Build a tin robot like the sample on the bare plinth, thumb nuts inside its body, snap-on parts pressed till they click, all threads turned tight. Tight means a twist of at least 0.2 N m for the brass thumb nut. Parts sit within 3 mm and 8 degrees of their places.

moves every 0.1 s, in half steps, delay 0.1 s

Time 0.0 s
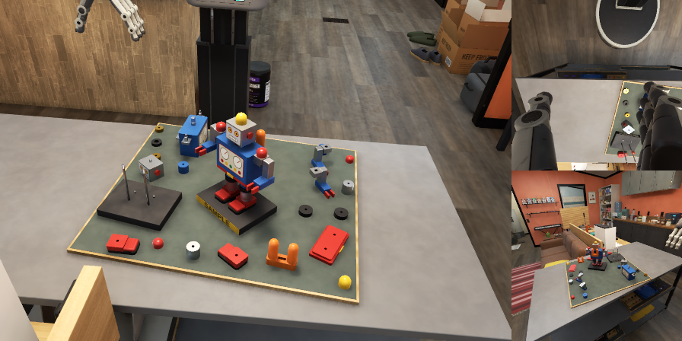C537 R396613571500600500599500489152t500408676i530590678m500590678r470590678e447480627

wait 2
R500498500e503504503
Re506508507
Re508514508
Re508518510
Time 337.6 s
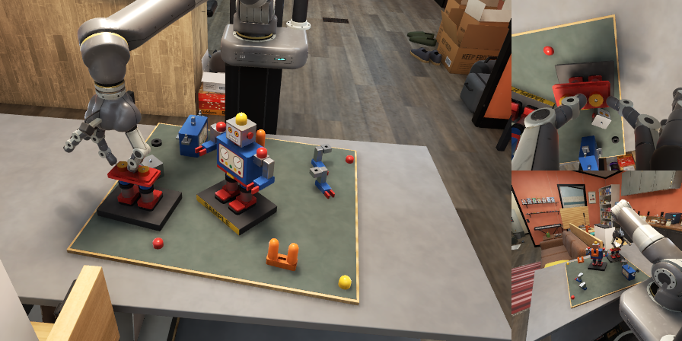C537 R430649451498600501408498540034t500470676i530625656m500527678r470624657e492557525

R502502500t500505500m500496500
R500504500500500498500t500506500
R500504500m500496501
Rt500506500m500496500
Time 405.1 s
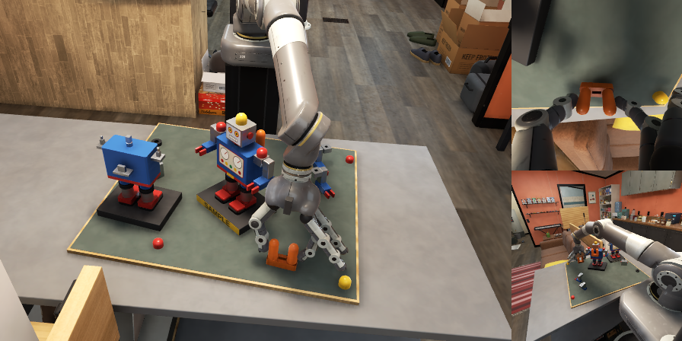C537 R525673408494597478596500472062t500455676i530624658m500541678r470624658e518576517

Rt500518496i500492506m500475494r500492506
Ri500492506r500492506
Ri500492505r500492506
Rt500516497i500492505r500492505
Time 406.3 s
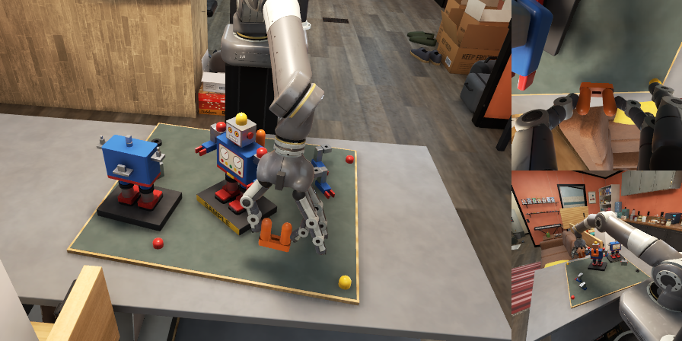C537 R518656409494597478596500473060t500457676i530597675m500540678r470599675e515565520

R412432517
R410434517
R409434515
R411434515502502500500
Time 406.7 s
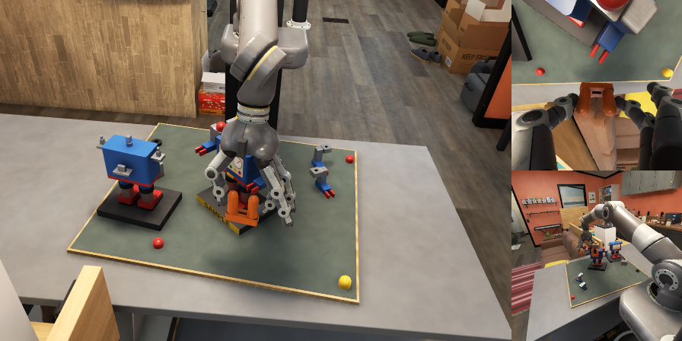C537 R499641413494597478596500473060t500457676i530595676m500540678r470599675e505554525

R410434517
R410440519
R408450521
R405464528
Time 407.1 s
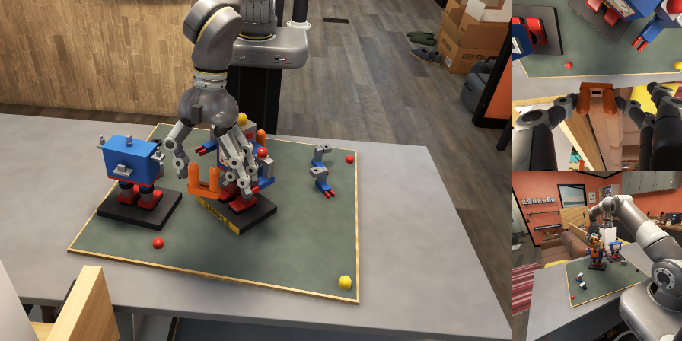C537 R479627416494597478596500472060t500457676i530595676m500540678r470599675e496549529

R405482536
R402500545
R403510549
R403514551500502500500
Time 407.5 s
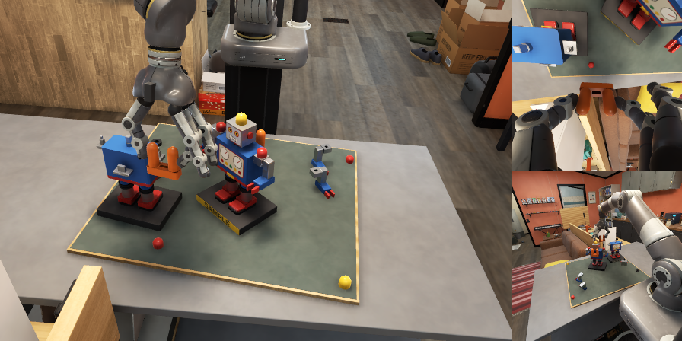C537 R458623424494597478596500472060t500457676i530595676m500540678r470599675e487544534

R409514548
R422516541
R442514530
R465512520
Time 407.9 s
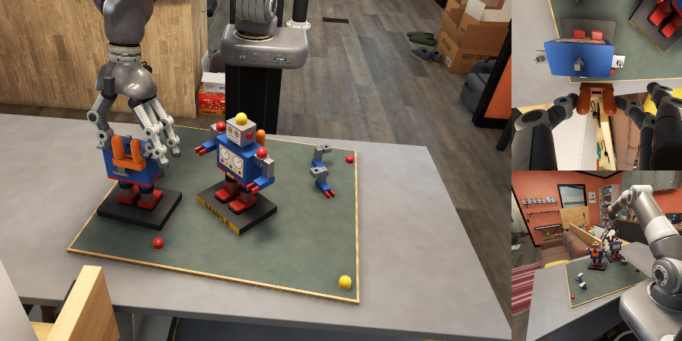C537 R438626434494597478596500471060t500457676i530595676m500540678r470599675e477540540

R482506511500500502500
hold
hold
R500500500
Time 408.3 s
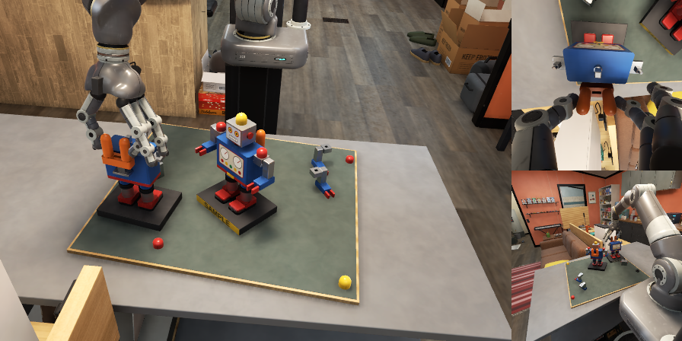C537 R433628437493597478596500471060t500457676i530595676m500540678r470599675e475540541

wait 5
R500502502
R501504506498500500500
R501506508
R503506508498502500500
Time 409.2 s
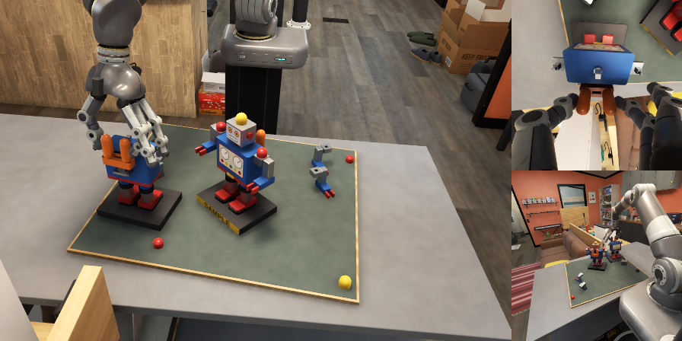C537 R433628438493597478596500471060t500457676i530595676m500540678r470599675e475539542

R503510506498502500500
R501510506
R501510504
R500510502
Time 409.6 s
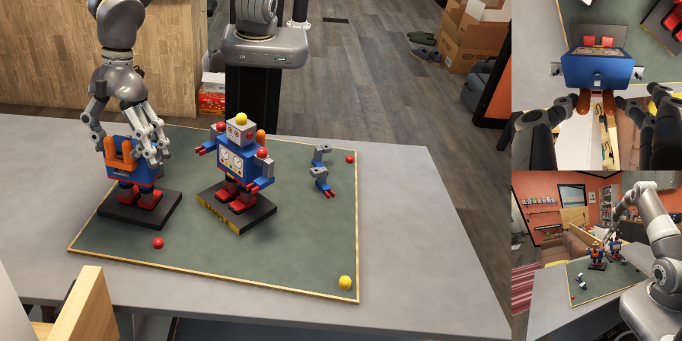C537 R434631439493597477596500470060t500457676i530595676m500540678r470599675e476538543

R500510500
hold
R500500500
hold
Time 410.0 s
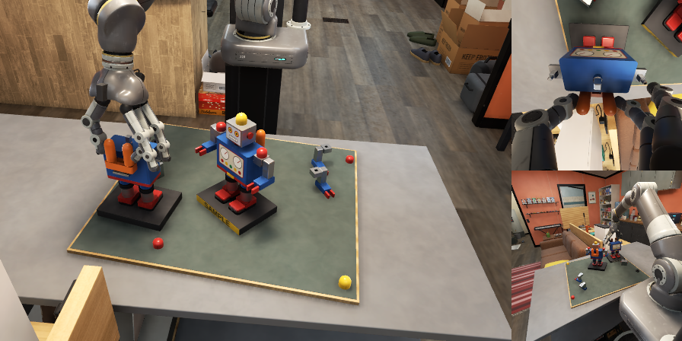C537 R434632439493597477596500470060t500457676i530595676m500540678r470599675e475538543

hold
R500502500
R500506500
R500508500
R500508500
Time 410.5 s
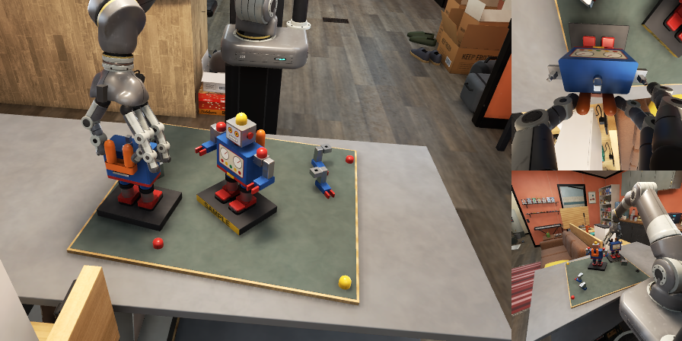C537 R434633439493597477596500470060t500457676i530595676m500540678r470599675e475538543

R500508500
R500506500
hold
hold
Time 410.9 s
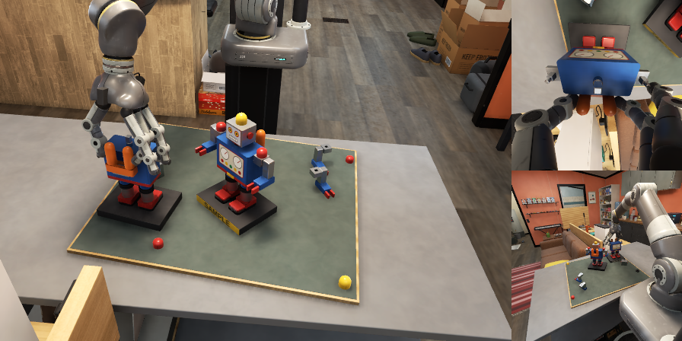C537 R434634439493597477596500470060t500457676i530595676m500540678r470599675e475539542

R500504500t500508499m500487498
Rt500501500m500499500
Rt500498500m500501500
Rt500497500m500502500
Rt500496500m500503500
Rt500493500i500509496m500507500r500507496
Ri500519490r500514491
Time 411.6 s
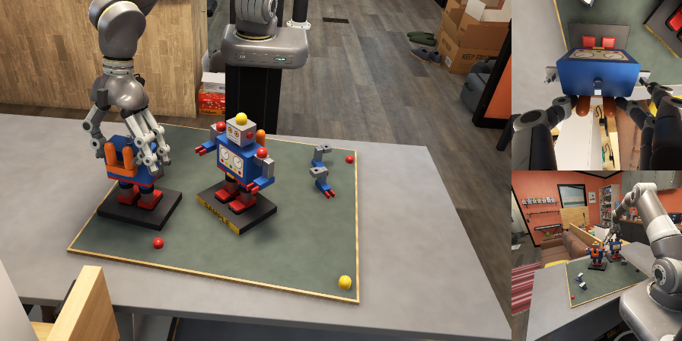C537 R434635439493597477596500470066t500454676i530595676m500543678r470599675e475539542

Rt500496500i500520488r500519488
Ri500516489r500517487
Ri500513490r500512490
Ri500509493r500508494
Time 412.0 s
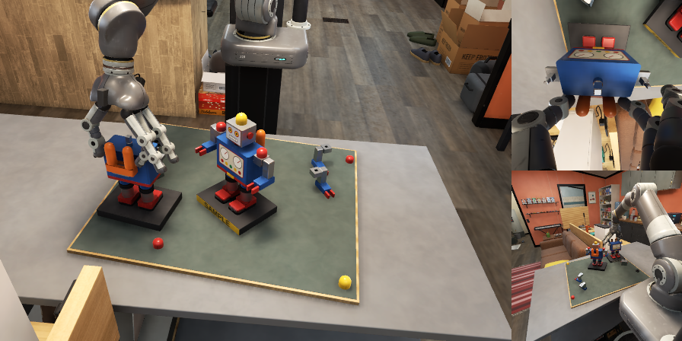C537 R434635439493597477596500470077t500449676i530615665m500549678r470616664e475539542

Ri500506495
hold
Rr500501499
Ri500501499
hold
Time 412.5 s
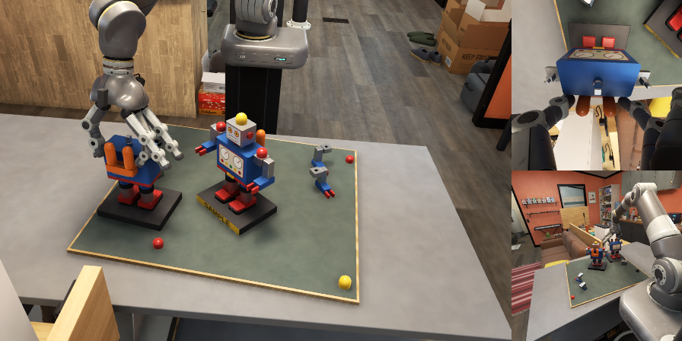C537 R434635439493597477596500470077t500449676i530624657m500549678r470624657e475539542

R500492500
R500480500
R500458502
R500432502
R505416503
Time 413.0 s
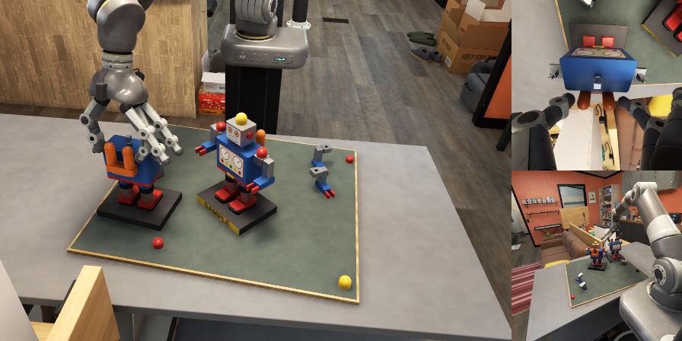C537 R434630439493597477596500470077t500449676i530625657m500549678r470625657e476537543

R511410506500502500500
R527420516502506500500
R549440528504510499500
R572468541506514497500
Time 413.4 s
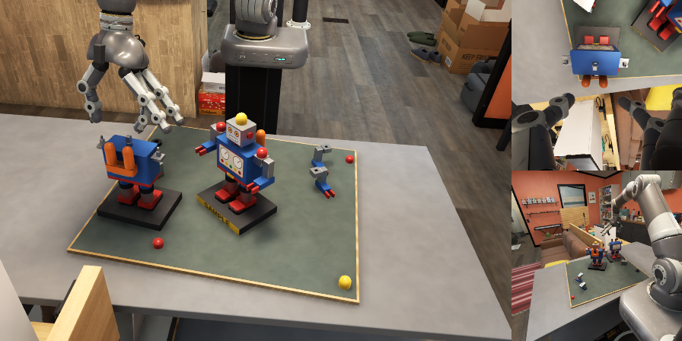C537 R437612441492597477595500469077t500449676i530625657m500549678r470625657e479531548

R589490550506518497500
R598502555506520497500
R601504558508522497500
R601504558508522497500
